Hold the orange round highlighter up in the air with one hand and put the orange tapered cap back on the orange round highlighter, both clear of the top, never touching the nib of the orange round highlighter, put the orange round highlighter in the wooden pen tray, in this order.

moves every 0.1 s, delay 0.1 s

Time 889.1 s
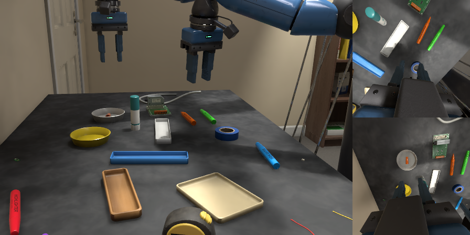C517 R449531493501600500597499523036e526473515 L511539473495599516588497548036e585496431

R489515513500515501500 L491500548502513503500
R493517508500511500500 L491499543502512503500
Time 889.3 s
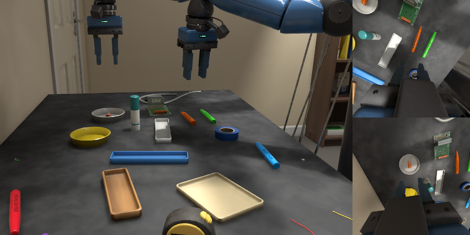C517 R447534496500600499599500511036e524472516 L509539484495598517592498539036e581495435

R497513504 L494500531501509502500
R499508501 L497500518501505501500
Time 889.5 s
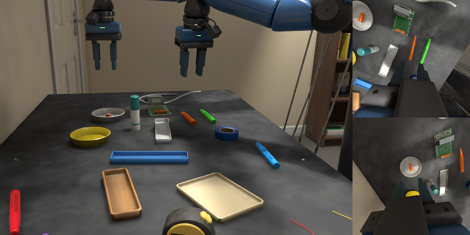C517 R446538497500600499600500506036e523471516 L508539491495598518595499532036e578494439

L498500508501502501500
hold
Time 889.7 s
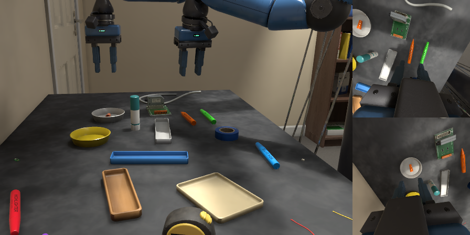C517 R446539497500600499600500506036e523471516 L507539493494598518595500530036e577494439

R501500499500501500500
R500500500
